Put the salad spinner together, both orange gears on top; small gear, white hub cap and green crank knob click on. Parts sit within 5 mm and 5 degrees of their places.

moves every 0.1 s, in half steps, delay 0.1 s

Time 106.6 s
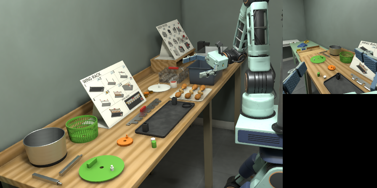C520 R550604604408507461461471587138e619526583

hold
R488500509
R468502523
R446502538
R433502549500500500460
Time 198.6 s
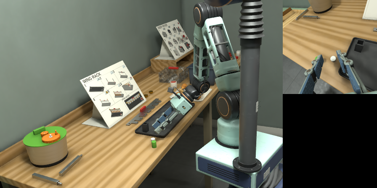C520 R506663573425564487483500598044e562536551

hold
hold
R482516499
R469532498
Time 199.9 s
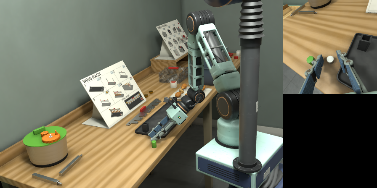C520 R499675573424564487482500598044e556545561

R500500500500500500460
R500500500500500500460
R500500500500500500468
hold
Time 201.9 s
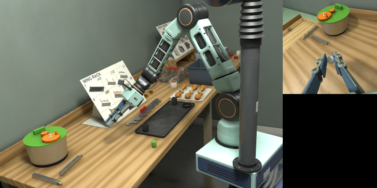C520 R448645562428565474466500594020e544536540

R403476476502494501500
R402478474502494501500
R402482474
R402484474501496503500
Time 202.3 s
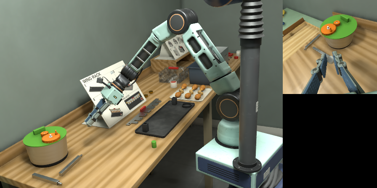C520 R427639556430565470461500592020e535541540

R403490472501496503500
R405494473500496500500
R421498477
R443502483
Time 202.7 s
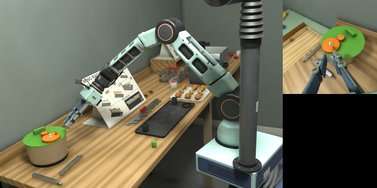C520 R403637548432565467457501590020e519551538

R472502493
R491500499
hold
hold
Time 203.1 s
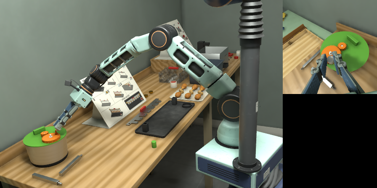C520 R397637547431565467457500590020e517553538

R485500494
R469500486501500503500
R467504485497500510500
R475506488494500515500
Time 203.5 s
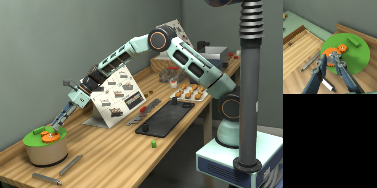C520 R393637544430563467457500590020e515555538

R488506497493500517500
R496506500495500513500
R500504500496500507500
hold
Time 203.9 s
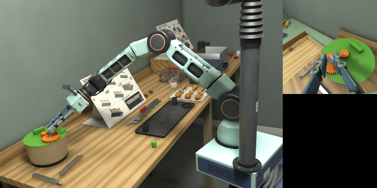C520 R390638544424555465457499590020e516557542

hold
hold
R500500500
R498504499
R498508499498500503500
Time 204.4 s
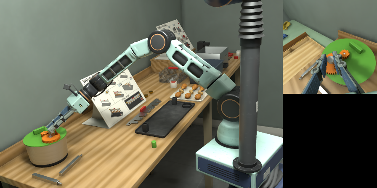C520 R390638544424554464457500590020e516558543

R498510499498500508500
R498508499
R495506497
R495502497501500498500
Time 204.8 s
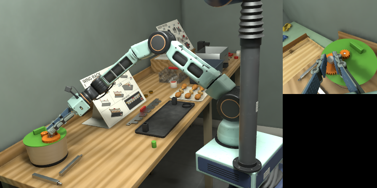C520 R390640543422551464457499590020e516559545

R495502497501500494500
R495502497503500490500
R495504497508500486500
R497504501509500484500
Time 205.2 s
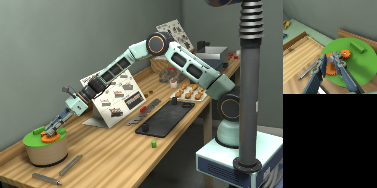C520 R389641543425556464457500590020e514560543

R499502502507502483500
R502502501
R502500501502500497500
hold
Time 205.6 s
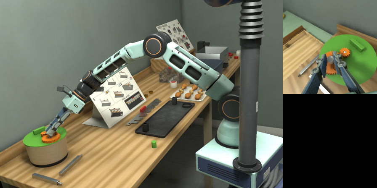C520 R388641543430564467458500591020e511559537

hold
hold
R500504500
R500510500
R500512500
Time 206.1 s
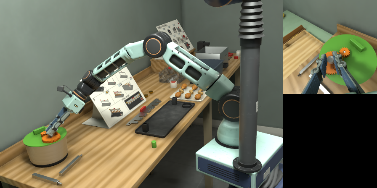C520 R388641543431564467457500590020e511559537

R500512500
R500518500
R500522500
R500526500
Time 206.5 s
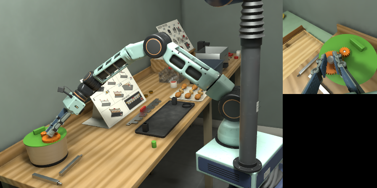C520 R388642543430563467457500590020e511560538

R500532500
R500536500
R500540500
R498544499
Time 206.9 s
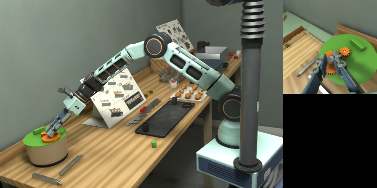C520 R389642543429562467457499590020e511560538

R498548499
R498554499
R495506501499500497500
R497504501500500496500
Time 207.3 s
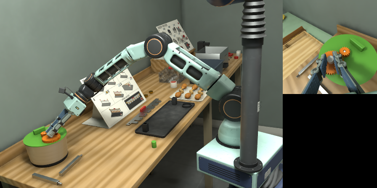C520 R388643543429562467457499590020e511561539

R498502499502500497500
hold
hold
hold
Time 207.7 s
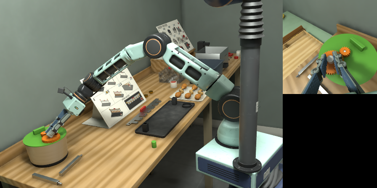C520 R388643543430563467457499590020e511560538

R503502499502500497500
R503500499
hold
hold
R500500500500500500516
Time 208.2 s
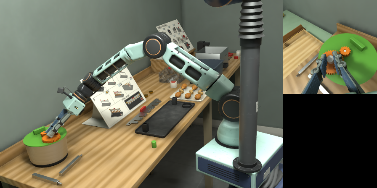C520 R388643543430564468457499590020e511560537

hold
R500500500
hold
R500484500
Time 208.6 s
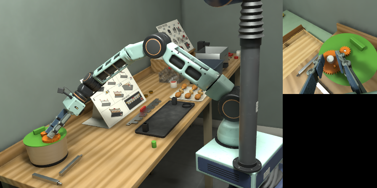C520 R388643543430564468457499590036e511560538

R502458501
R525448505
R566460510
R597478516498500499508
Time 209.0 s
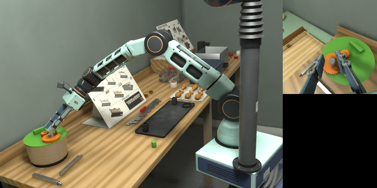C520 R392635543430564468457499591036e517552536

R604492516
R604504516
R606510517
R606514517
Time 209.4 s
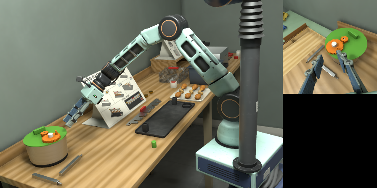C520 R412634547430564468458499591044e529543537

R607518515
R605520514
R604522516
R604524516
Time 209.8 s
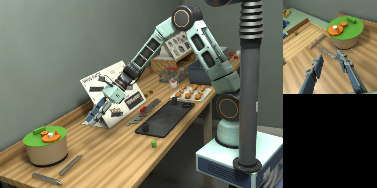C520 R435637551430564468458499591044e541536537

R602528515498500499500
R603530513
R603532513499500497500
R600534514499502497500
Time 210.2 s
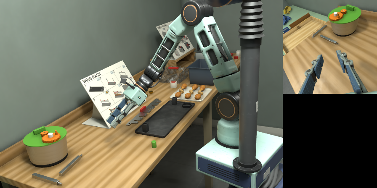C520 R458643554430564468459500591044e550533537

R600538514
R600540511498502499500
R598540510
R598540510501504498500
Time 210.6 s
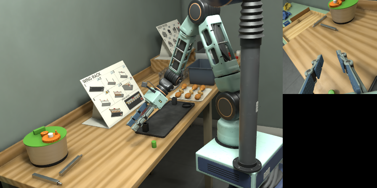C520 R480651557430564470460500592044e556532540

R597540512501506498500
R589536510498506499500
R569526508498504499500
R544516504499502497500
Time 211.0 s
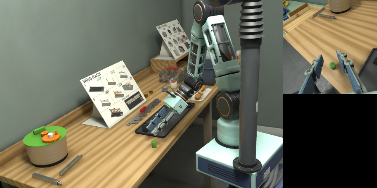C520 R503660560428564473465500594044e563534547

R518508501
hold
R499500502
hold
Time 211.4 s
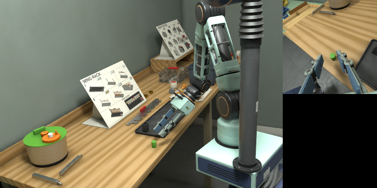C520 R507661560429565473465500594044e563534548

R491508499
R477524496
R470536496502502501500
R471538497e472526532
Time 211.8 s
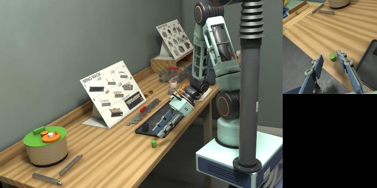C520 R504665560429565473465501594044e560537552

R480536498
R488532497
R494522499
R498508499
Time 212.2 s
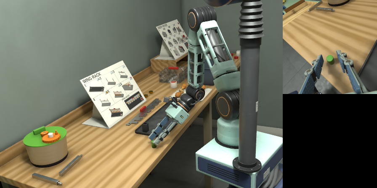C520 R500671560428565474466500594044e557541557

hold
hold
hold
R500500500500500500460
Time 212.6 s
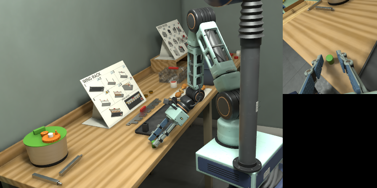C520 R500673559428565474466500594044e556542558

R500500500500500500460
R500500500500500500460
R500500500500500500467
hold
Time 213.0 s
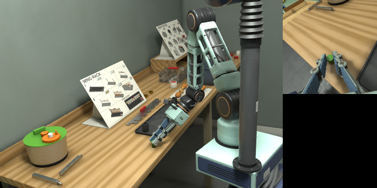C520 R500672559428565474466500594021e556542558

hold
hold
hold
R500494500
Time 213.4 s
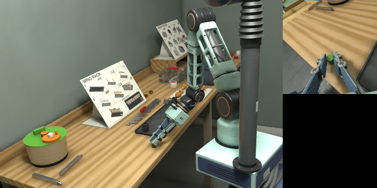C520 R500673559428565474466500594020e556542558

R498480499
R494470499
R482466499500498500500
R463460500499498502500
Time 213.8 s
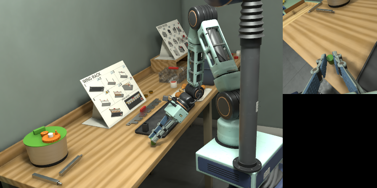C520 R499668559428565474466500594020e557539554

R441450498498498503500
R426446497497498505500
R419448497
R411452497499500506500
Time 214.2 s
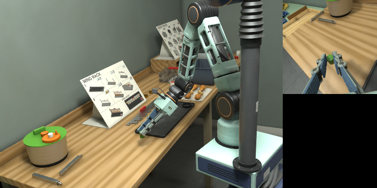C520 R485657559427563472464501593020e556535546

R410458496
R409464498499500506500
R407466497
R405470496500500504500
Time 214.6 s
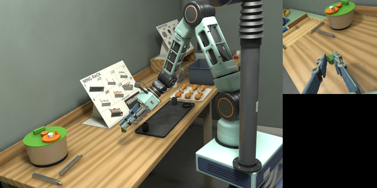C520 R465648558426560471464500593020e552534542

R404472495500500504500
R404474498500502504500
R405474496500502504500
R405476496500502504500
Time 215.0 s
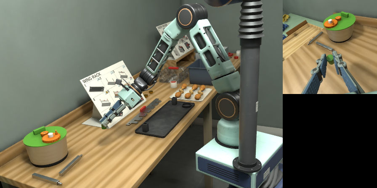C520 R441641556424558470464500593020e543537542

R404478495500502504500
R405478493
R405478493500502504500
R415478495
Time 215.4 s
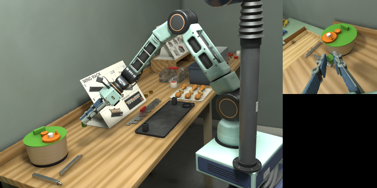C520 R422636555423556470464500593020e536541542

R435484497499504502500
R462488499
R484496500
hold
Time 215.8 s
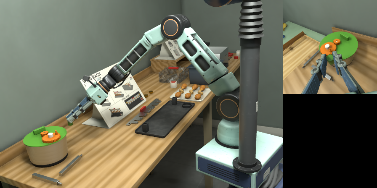C520 R410633554422555471465500594020e530545542

hold
hold
R473502491500500504500
R445504482499500509500
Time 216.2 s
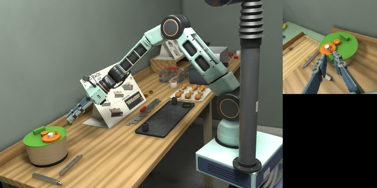C520 R409633554421555471466500594020e529545542

R437508477499500509500
R446504481497500510500
R469500489
hold
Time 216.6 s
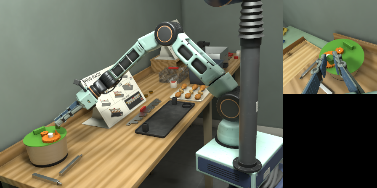C520 R397634549418549470465500594020e523551544

hold
hold
R498504499
R497508498
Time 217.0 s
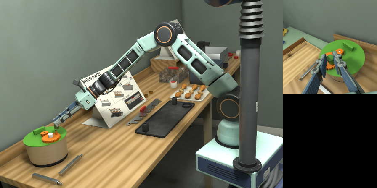C520 R397634549418549470465500594020e523551544

R497510498498500503500
R498510499498500508500
R498508499
R496504500
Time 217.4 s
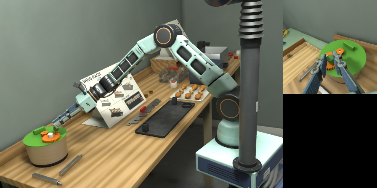C520 R396636549417546469465499594020e522553546

R492502498
R492502498501500498500
R493504496503500490500
R495504497506500482500
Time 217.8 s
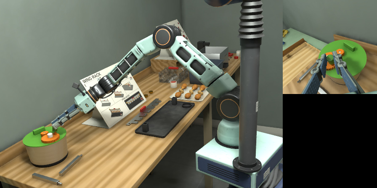C520 R395637548417547470465499594020e521554546

R497502498508502479500
R497502501508502479500
R497500501508500482500
R500500500506500485500
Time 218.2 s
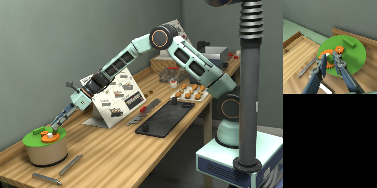C520 R394637548425560473465500594020e518553539

hold
hold
R500500500500500500500
R500500500
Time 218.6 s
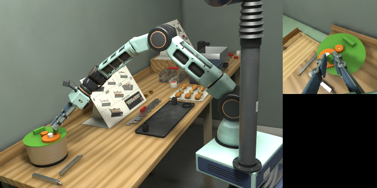C520 R394637548428565474466499594020e516553535

hold
R500504500
R500510500
R500512500
R500514500
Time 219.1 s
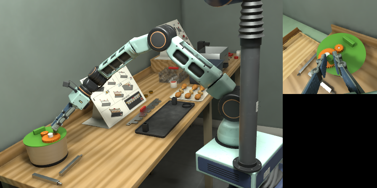C520 R394638548428564474466499594020e516553535

R500520500
R500524500
R500528500
R500534500
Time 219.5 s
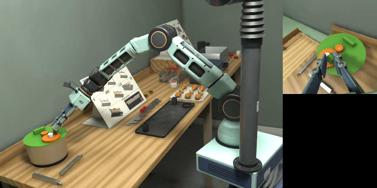C520 R394638548427563474466499594020e516553536

R500538500
R500542500
R500546500
R500552500
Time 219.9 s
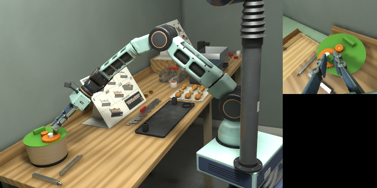C520 R394638548426562474466499594020e516553537

R495506501499500497500
R497506501501500494500
hold
hold
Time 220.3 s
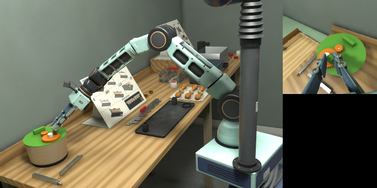C520 R393638548427563474465499594020e516553536

hold
hold
R502506501500500496500
R502504501
hold
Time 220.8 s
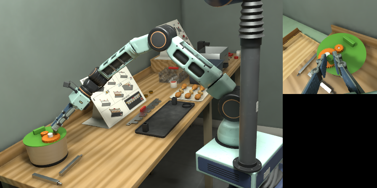C520 R393638548428564474466499594020e516553536

hold
R500504500500500500516
hold
R500502500
